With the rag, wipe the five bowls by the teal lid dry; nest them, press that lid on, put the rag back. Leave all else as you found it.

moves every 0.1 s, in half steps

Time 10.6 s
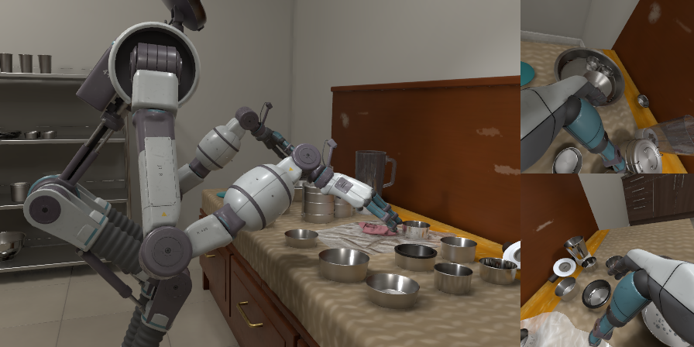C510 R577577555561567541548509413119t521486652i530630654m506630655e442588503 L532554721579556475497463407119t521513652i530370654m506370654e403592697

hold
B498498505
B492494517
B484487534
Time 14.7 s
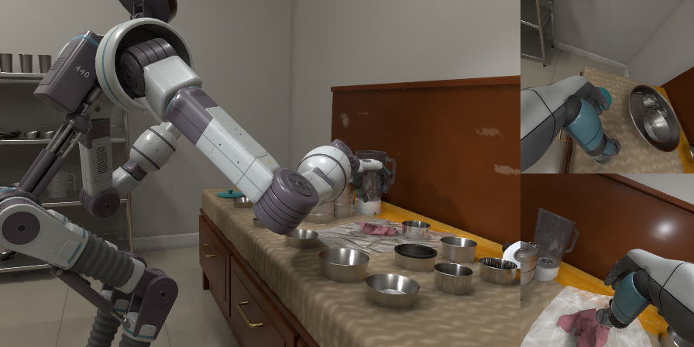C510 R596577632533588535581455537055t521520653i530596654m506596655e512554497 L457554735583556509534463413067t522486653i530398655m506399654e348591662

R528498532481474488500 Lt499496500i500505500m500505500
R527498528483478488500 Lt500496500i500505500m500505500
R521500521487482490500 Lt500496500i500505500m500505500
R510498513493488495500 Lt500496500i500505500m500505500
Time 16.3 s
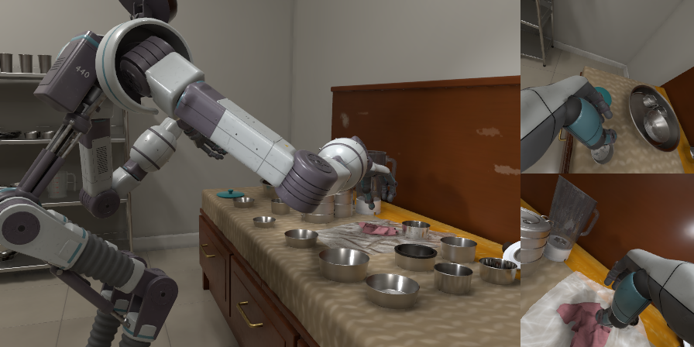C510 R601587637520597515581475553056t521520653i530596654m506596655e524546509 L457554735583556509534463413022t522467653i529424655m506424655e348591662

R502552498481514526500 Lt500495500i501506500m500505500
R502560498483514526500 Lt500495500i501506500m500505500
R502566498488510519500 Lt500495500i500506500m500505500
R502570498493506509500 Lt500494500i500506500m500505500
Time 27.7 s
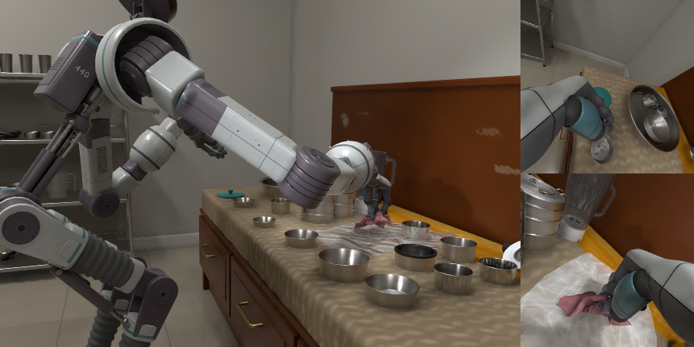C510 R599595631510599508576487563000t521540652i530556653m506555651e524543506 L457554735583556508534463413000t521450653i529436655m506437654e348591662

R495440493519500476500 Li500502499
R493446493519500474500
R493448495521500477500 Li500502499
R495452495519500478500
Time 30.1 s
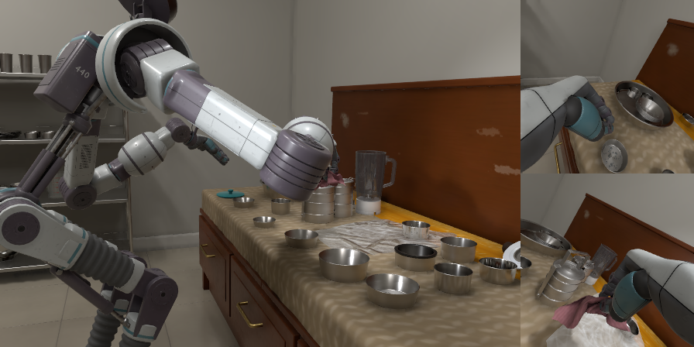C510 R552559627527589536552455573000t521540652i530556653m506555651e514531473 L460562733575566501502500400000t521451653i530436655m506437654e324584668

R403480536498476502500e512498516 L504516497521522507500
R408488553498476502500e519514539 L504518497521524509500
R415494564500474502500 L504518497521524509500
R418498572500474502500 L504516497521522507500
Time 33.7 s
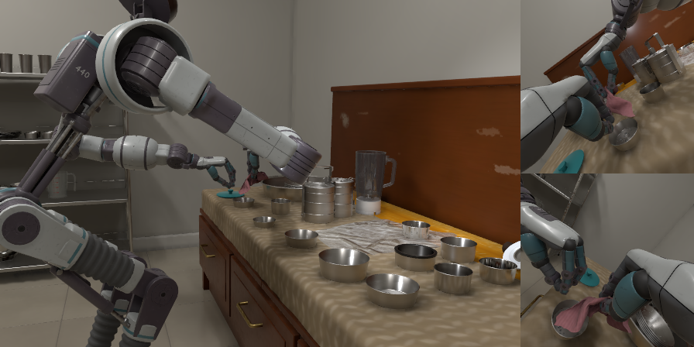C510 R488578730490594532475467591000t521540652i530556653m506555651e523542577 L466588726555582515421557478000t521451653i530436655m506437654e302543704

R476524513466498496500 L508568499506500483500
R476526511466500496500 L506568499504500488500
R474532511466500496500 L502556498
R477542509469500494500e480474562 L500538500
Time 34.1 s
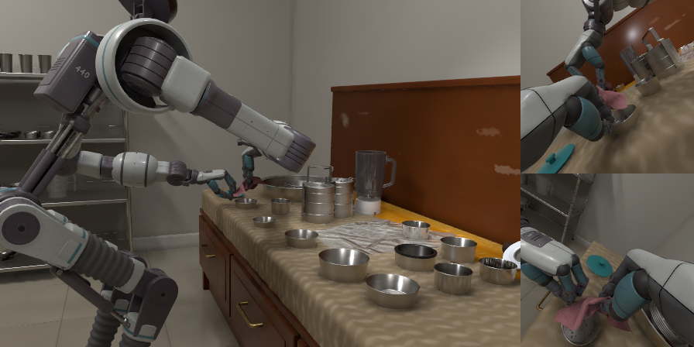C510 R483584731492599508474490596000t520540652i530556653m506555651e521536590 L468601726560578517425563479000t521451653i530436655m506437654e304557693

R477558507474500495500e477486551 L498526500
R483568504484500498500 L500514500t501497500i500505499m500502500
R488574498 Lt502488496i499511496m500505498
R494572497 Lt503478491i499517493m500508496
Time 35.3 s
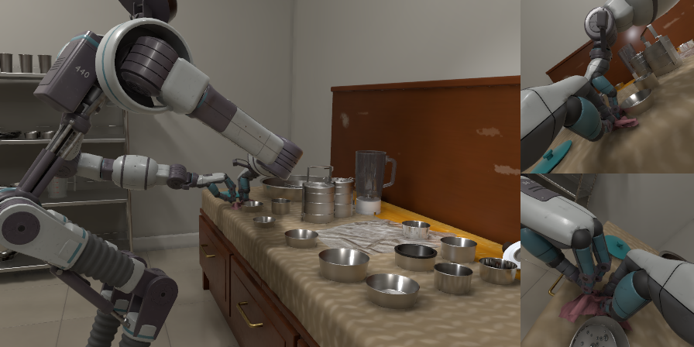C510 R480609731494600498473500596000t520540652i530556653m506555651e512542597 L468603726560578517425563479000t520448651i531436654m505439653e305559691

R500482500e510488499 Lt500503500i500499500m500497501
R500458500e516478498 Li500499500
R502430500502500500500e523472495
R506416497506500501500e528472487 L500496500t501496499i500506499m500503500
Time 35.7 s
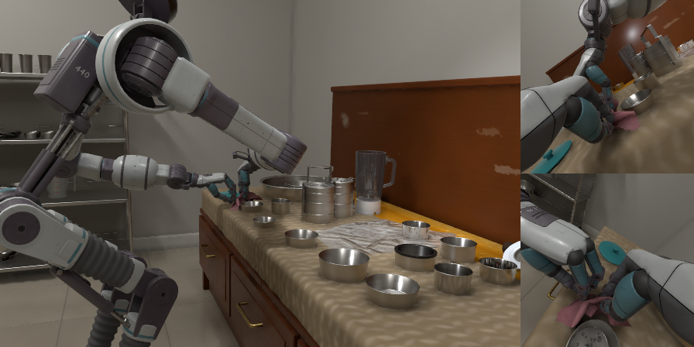C510 R480598731494600500473499596000t520540652i530556653m506555651e515539596 L468603726560578517425563479000t520451651i531435654m505436654e305559691

R515414494516500502500e532482468 L500476500t502485495i499513496m500506498
R521424491526500503500e531496450 L500450500500500502500t504475490i498519492m501509496
R530440488530500504500 L500424500499500510500i497518492m501508496
R530454486531500506500 L500412500496500518500i496516493e497402586
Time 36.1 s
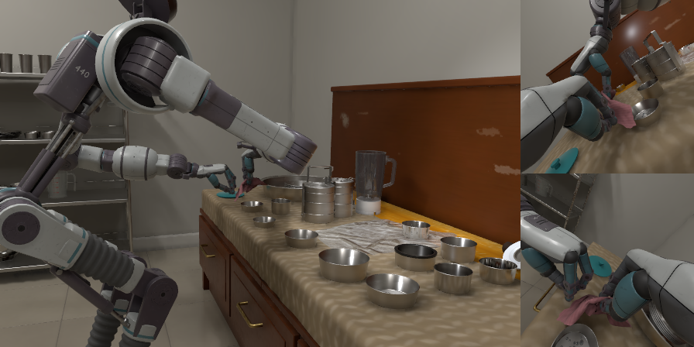C510 R485583730492598518474481595000t520540652i530556653m506555651e522537587 L467591726557581516422559478000t520444650i535444652m505439653e303552697

R530466488531500506500 L500422500496500518500i494511495e503402585
R530470490531502506500 L498444500496500514500t504481492e504422561
R526474489528502504500 L498472498497500508500t505481492e504458533
R519478490522500503500 L498488500t504487495i495504496m501504497e502482512
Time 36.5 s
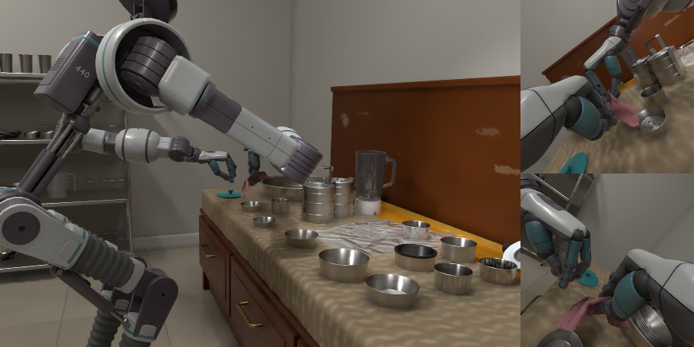C510 R490576729489592538476461589000t520540652i530556653m506555651e524542575 L467582725550586514418552477000t519443650i534443653m505438654e304536710

R511492495512500502500 Lt502495498i496500499m501501499e500498502
Lt502502501i497497501m500499500
Lt502507502i500497502m500499501
Lt502507502i500497501
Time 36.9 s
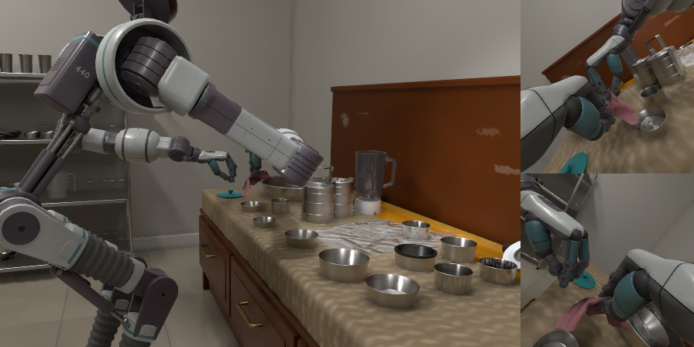C510 R491576729489591541476458587000t520540652i530556653m506555651e524543572 L467582726550586514418552477000t518444650i531438654m505436655e304536710

Lt501506501
Lt501506501i501497501m500499500
R500500500 Li501497501
hold
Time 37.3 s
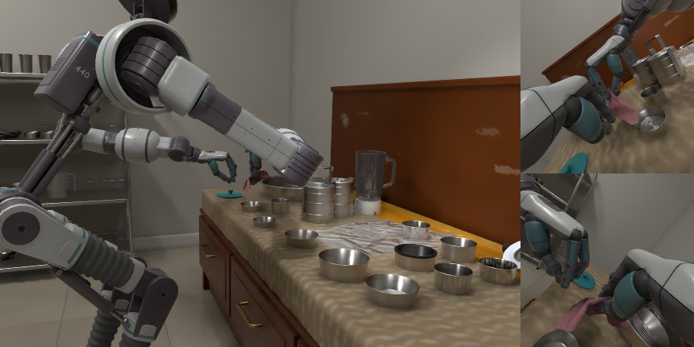C510 R491576729489591541476458587000t520540652i530556653m506555651e524543572 L467582726550586514418552477000t519450651i532435655m505435655e304536710

Lt501495499i499504498m500502499
Lt503484494i499511495m501506497
R501502496498500500500 L503504494t504475490i498516492m501509495
R500508488488500498500 L509512481500500498500t503482493i498512495m501506497
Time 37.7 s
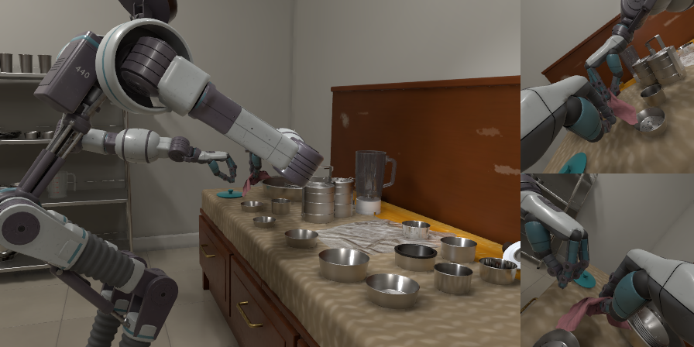C510 R491576728489591539476459588000t520540652i530556653m506555651e524543572 L467582725550585514418552477000t519444649i534441653m505437653e304536710

R499514478478498497500 L517522466501500494500t502491497i497505498m500503499
R498518469470498496500 L525534449504500488500t501500500i497498501m500501500
R499524464466500496500 L530542439504500486500t501507502i499496502m500499501
R499526464464500495500 L531548433504500486500
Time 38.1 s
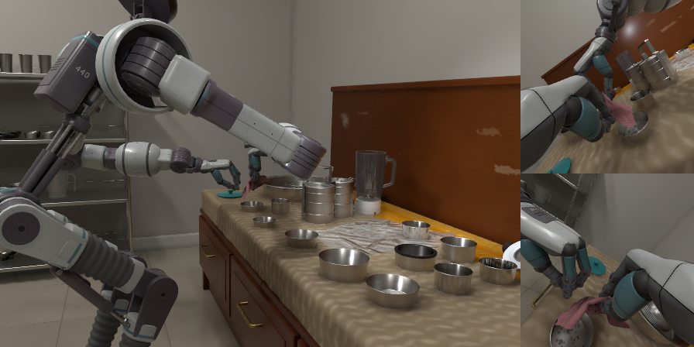C510 R491581720492598519474480594000t520540652i530556653m506555651e527538574 L473589714556581516422559478000t518446650i532437655m505436655e306552699

R496534465464498495500 L528550441504500488500i500497501
R496546469470498496500 L519556462503500492500i500499500
R493560475476500497500e496496516 L508556485t501495498i500504498m500502499
R492570485486500498500e489510509 L501546496500500498500t502484494i499511495m501506497
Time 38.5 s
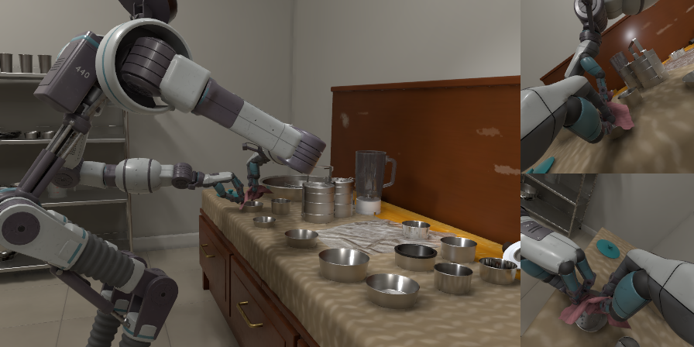C510 R490592713494600499473499596000t520541652i530556653m506555651e527535578 L476601707560578517425563479000t519449651i532437654m505436654e310567684

R493572495e484522502 L500528500t504476490i498518492m501510495
R494574497e482530500 L500512500t504478491i497517493
R498568500 Lt503484494i495511496m501507497
R500552502 Lt502493498i495504499m502506498
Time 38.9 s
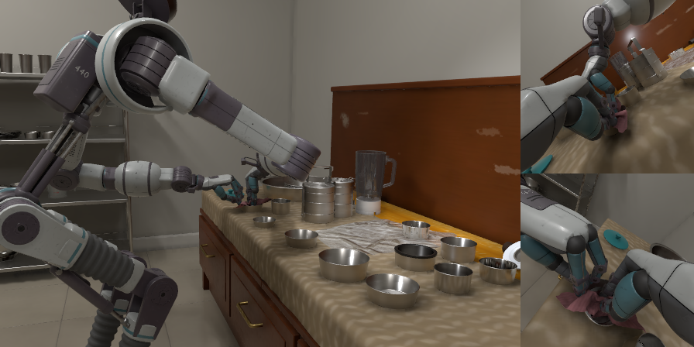C510 R489606713494600498473500596000t520541652i530556653m506555651e523541578 L476602707561577518426564479000t520440648i535444652m504437654e310569682

R500532502 Lt502498500i495501499m502504498
R500514500 Lt503501502i495501500m501504499
Lt503505503i497500500m501503499
hold
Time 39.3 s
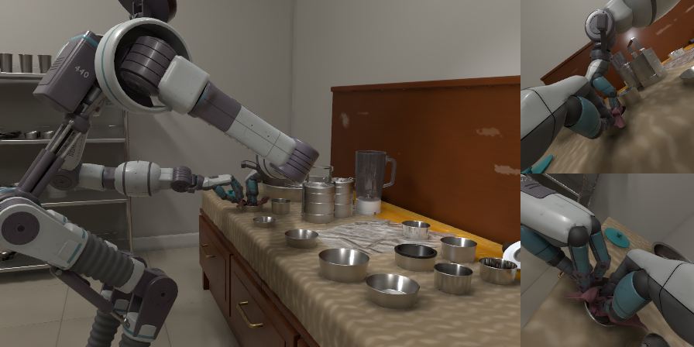C510 R489608713494600498473500596000t520541652i530556653m506555651e522542579 L476602707561577518426564479000t518441649i531439654m505436655e310569682

hold
Li499503499
R496508499
R490506501 L502506500
R484506496
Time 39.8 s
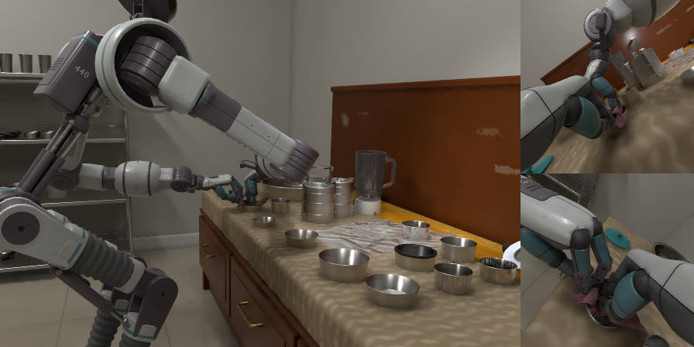C510 R487608713495600498473500596000t520541652i530556653m506555651e522542579 L476602707561577518426564479000t517441649i531440654m505436655e310569682

R487506488
R498506484
R510508483
R517506490
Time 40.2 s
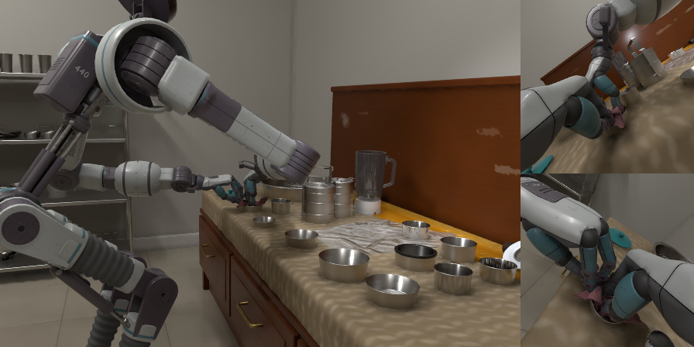C510 R487608710495600499473500596000t520541652i530556653m506555651e523543576 L476602707561577518426564479000t517441649i531440654m505435655e310569682

R522506499
R521506507
R519506512
R510506517
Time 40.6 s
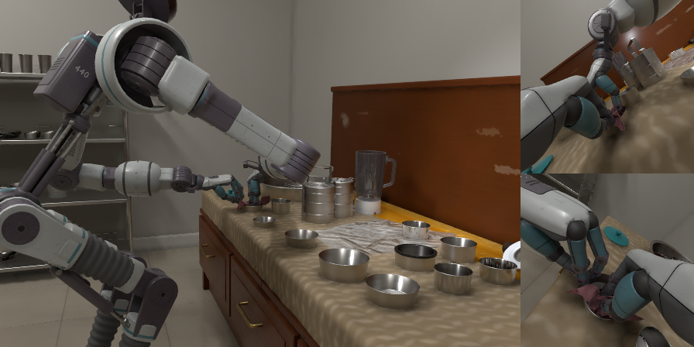C510 R491608711494600498473500596000t520541652i530556653m506555651e523542577 L476602707561577518426564479000t517441649i531440654m505435655e310569682

R500506518
R488506517
R482506512e496500512
R480508501
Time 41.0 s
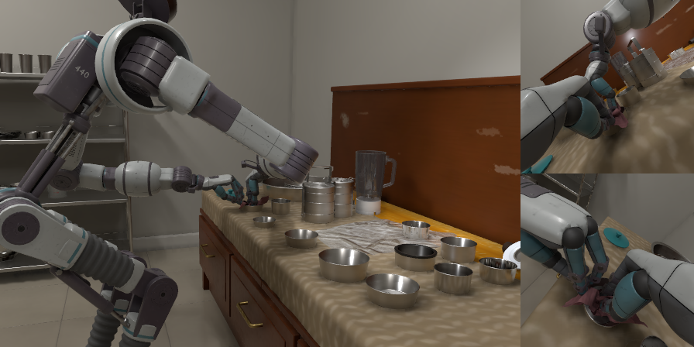C510 R489608714494600498473500596000t520540652i530556653m506555651e522542580 L476602707561577518426564479000t517441649i531439654m505435655e310569682

R481508493
R486506486
R492508481
R503508480
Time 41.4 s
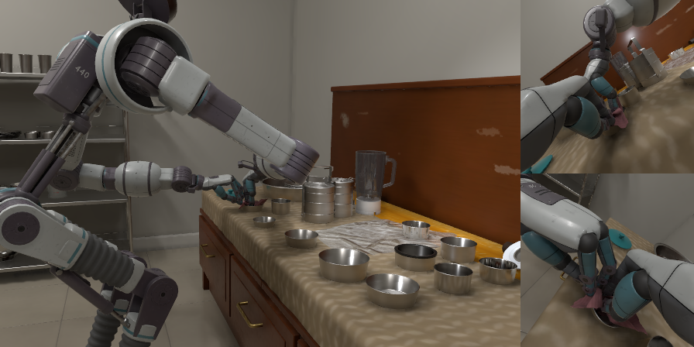C510 R486608712495600499473500596000t520541652i530556653m506555651e522543578 L476602707561577518426564479000t517441649i531439654m505435655e310569682

R512508483
R517508490
R521508497
R522508505
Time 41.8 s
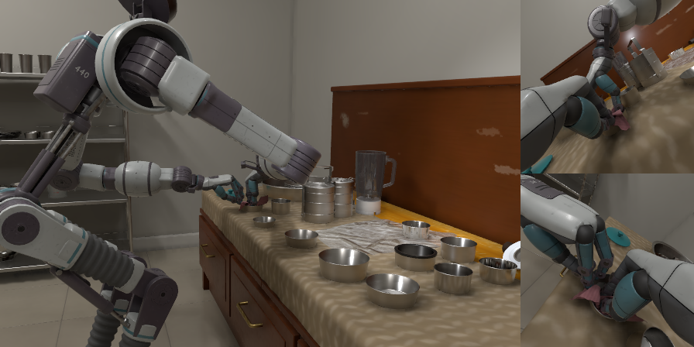C510 R489608710494600498473500596000t521541652i530556653m506555651e523543576 L476602707561577518426564479000t517441649i531439654m505435655e310569682

R519508512
R510508517
R499508520
R490508517
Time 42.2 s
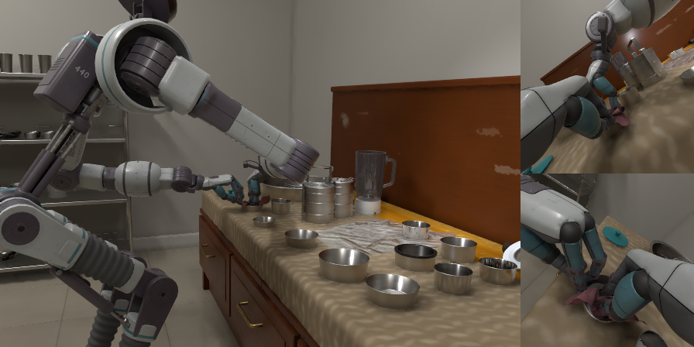C510 R490608714494600498473500596000t520540652i530556653m506555651e522542579 L476602707561577518426564479000t517441649i531439654m505435655e310569682

R483508510
R480508501
R479508493e501502496
R484508486
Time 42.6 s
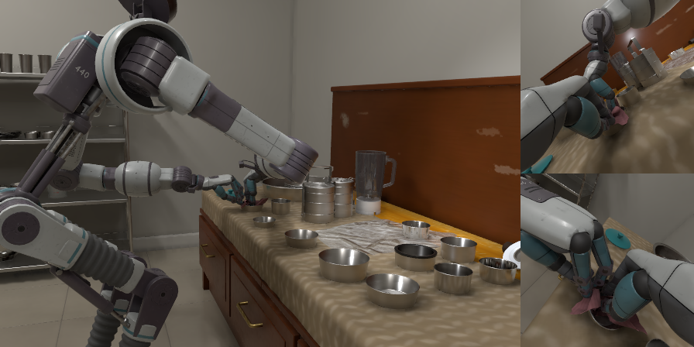C510 R487608714495600498473500596000t520541652i530556653m506555651e522542580 L476602707561577518426564479000t517441649i530439654m505435655e310569682

R492508481
R503508480
R512508481
R520508488
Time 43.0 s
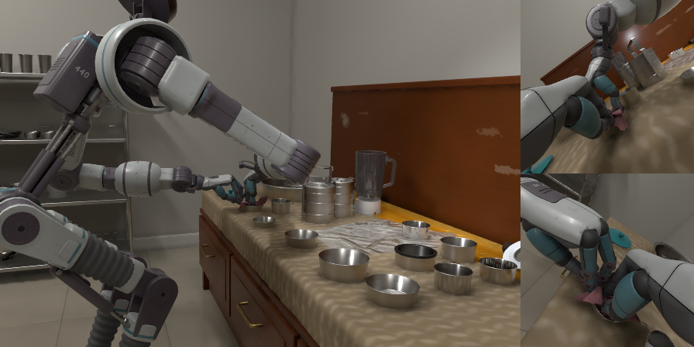C510 R487608710495600499473500596000t520541652i530556653m506555651e523543576 L476602707561577518426564479000t517441649i530439654m505435655e310569682

R520508499
R515508508
R506504513
R500484512
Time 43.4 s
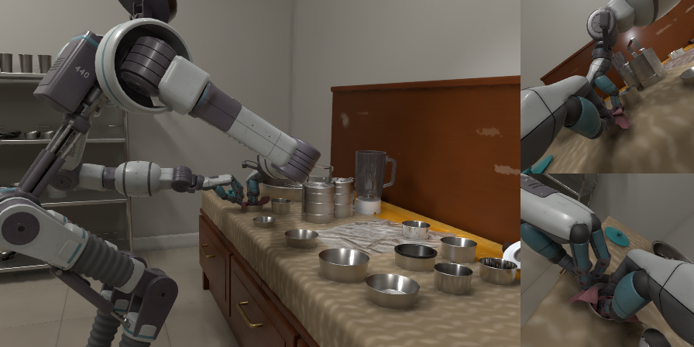C510 R490608711494600498473500596000t520541652i530556653m506555651e523542577 L476602707561577518426564479000t517441649i530439654m505435655e310569682

R497456510
R499424506e520466505
R506408503502500500500e524456501
R514408500510500501500e524466483
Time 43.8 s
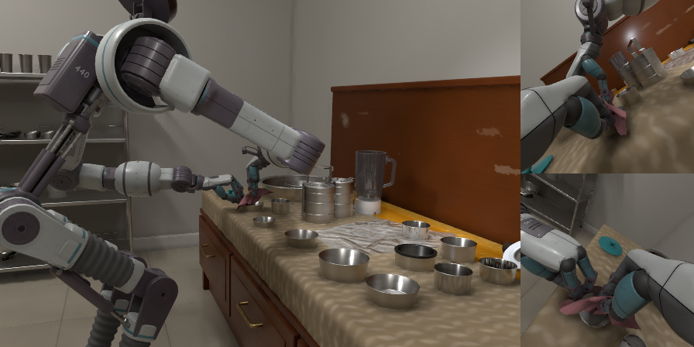C510 R490591713494600500473498596000t520541652i530556653m506555651e526536578 L476602707561577518426564479000t517441649i530439654m505435655e310569682

R523418495518500504500e523482463 L500502502
R528440489528500506500 L500482500
R530460488534500504500 L502454500498500504500
R528476484536502505500 L502426500497500510500t504504502i499503499
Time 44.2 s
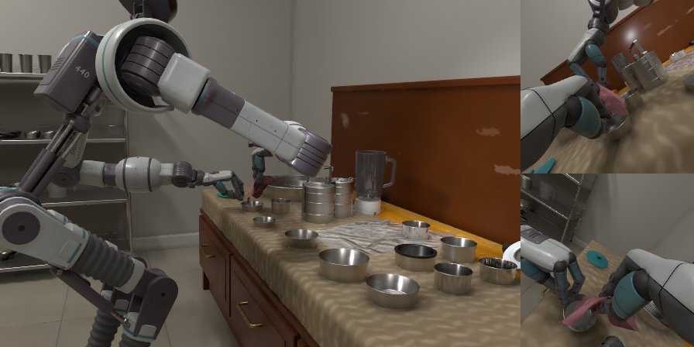C510 R496579712492598520474478594000t520540652i530556653m506555651e530536567 L476596707560579517424562479000t517441649i530440654m505435655e309567685

R528480485535502507500 L500414502496500518500t505503502i499504499m501505498
R524484487531500506500 L498424500495500520500t504507503i499498500m501501499
R519488490526500503500 L498444500496500516500t503509502i500497500m500500499
R511494493 L498470500497500508500
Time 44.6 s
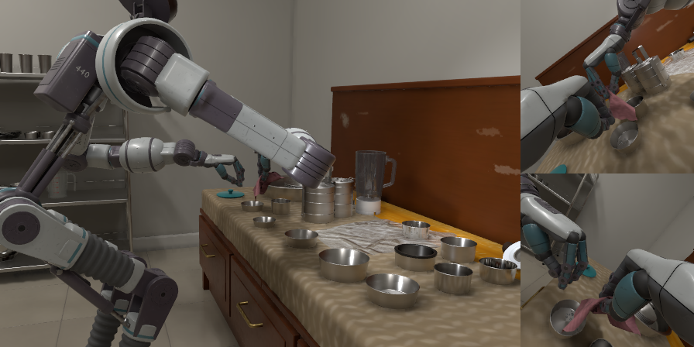C510 R500576710489591540475459588000t520540652i530556653m506555651e530541555 L475582707550585515418552477000t517441649i531439654m505434655e312554701

R502500498506500501500 Lt502509502i501498501
Li501497501m499500500
Li502497501
Lt501509502i502496502
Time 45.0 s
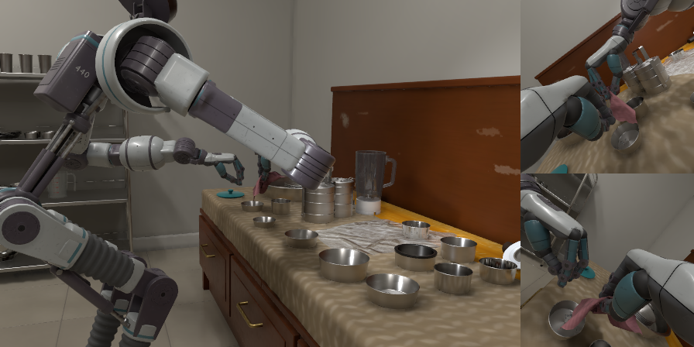C510 R500576710489590541475457587000t520540652i530556653m506555651e530542554 L475582707550586514418552477000t517441648i532439654m504435655e312553702

Lm500499501
Lm500499501
hold
Lt501494498i499505498m500503498
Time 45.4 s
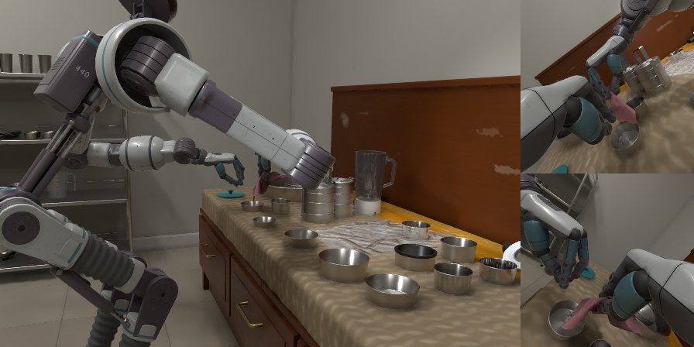C510 R500576710489590541475457587000t520540652i530556653m506555651e530542553 L475582707550586514418552477000t518450650i533435656m504434656e312553702

Lt503485495i498511495m501506497
Lt503484495i498511495m501506497
Lt503486495m501505497
R502500496 Lt502495499i498504499m501502499
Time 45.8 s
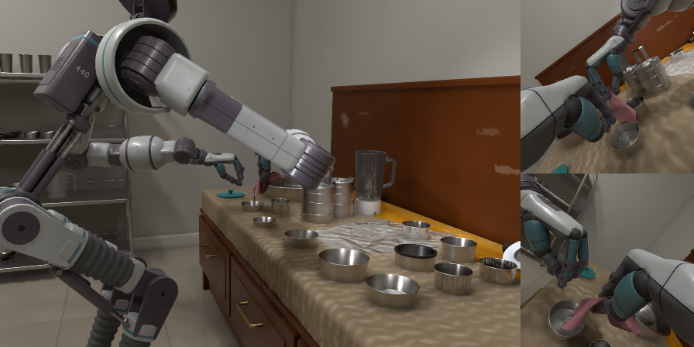C510 R500576710489590541475457587000t520540652i530556653m506555651e530542553 L475582707550586514418552477000t519444649i533439654m504437654e312553702

R509500477498496500500 Lt501502501i498499500m501500500
R516500452496494499500 Lt500505502i499497501m500499501
R526500427496490499500
R532502407496486499500e520470420
